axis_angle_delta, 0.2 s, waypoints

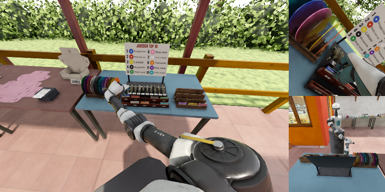R 683 -228 89, 0 -19 -98, 84 -54 10, 0, tips 15 40 124, 24 53 125, 7 52 125, -10 42 56, -22 41 51. Base. Head -32 43. Camera 79 -46 680, 60 -38 -70, -52 -85 2

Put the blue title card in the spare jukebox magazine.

position: 0.0 0.0 -0.7; rotation: 0.79 -0.61 0.00 4.0; gripper: 0.0; thumb: 0.1 1.1 -0.4; index: -0.1 -0.5 -0.2; middle: -0.1 -0.6 -0.3; ring: 0.0 0.0 0.0; little: 0.1 -0.1 0.0
base: 0.0 0.0 0.0
